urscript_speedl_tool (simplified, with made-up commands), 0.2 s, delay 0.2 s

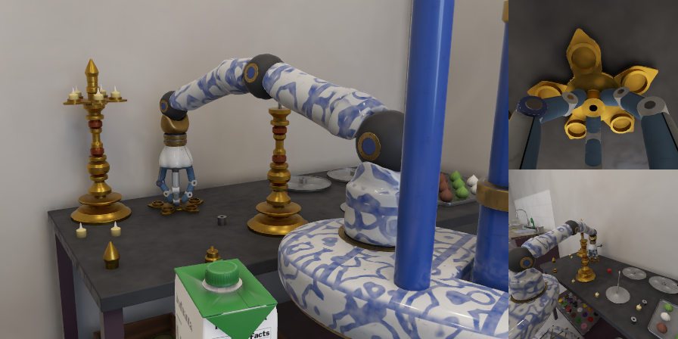R -205 418 1371, 0 100 -1, 91 0 -41, 19, tips 0 -17 146, 15 9 145, -16 9 146. Base. Camera 443, 0 24 97, 100 0 0

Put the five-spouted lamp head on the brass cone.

speedl(in_tool([0.002, 0.003, -0.021, 0.00, 0.00, 0.00]), a=5)
rq_move(247)
set_thumb([0.000, 0.000, 0.000])
set_index([0.000, 0.000, 0.000])
set_middle([0.000, 0.000, 0.000])
set_base([0.000, 0.000, 0.00])
